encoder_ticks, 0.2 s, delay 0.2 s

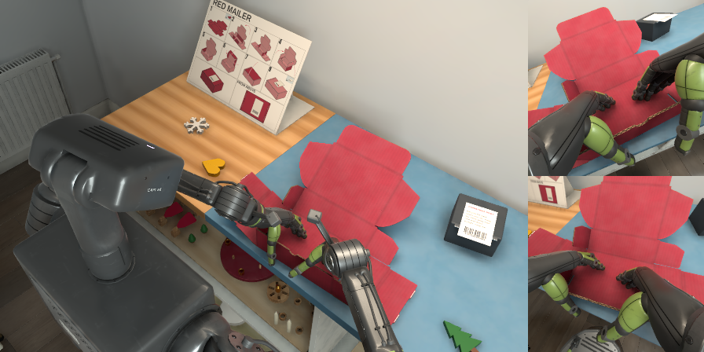R joints 44 43 -55 115 58 -68 70, 428 -66 904, -29 52 -80, 95 6 -30, 96, tips 15 -12 123, 21 106 124, 4 107 125, -11 101 123, -28 103 103. L joints 58 33 -80 117 30 -73 93, 439 5 886, -4 -36 -93, -100 -1 5, 96, tips 15 11 123, 21 -106 124, 4 -107 125, -12 -107 122, -28 -101 104. Torso joints 438. Base. Camera -141 -454 1893, 51 47 -72, 68 -74 0
2552,2536,1421,3352,2705,1273,2849,96,15,-12,123,21,106,124,4,107,125,-11,101,123,-28,103,103,2709,2418,1141,3375,2394,1223,3101,96,15,11,123,21,-106,124,4,-107,125,-12,-107,122,-28,-101,104,438,0,0,2048

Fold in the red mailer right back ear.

2642,2543,1455,3382,2786,1173,2839,96,16,-12,123,21,106,124,3,106,125,-12,108,122,-28,102,103,2706,2419,1141,3361,2411,1235,3094,96,14,10,124,21,-106,124,3,-107,125,-15,-108,121,-28,-104,102,438,0,0,2048
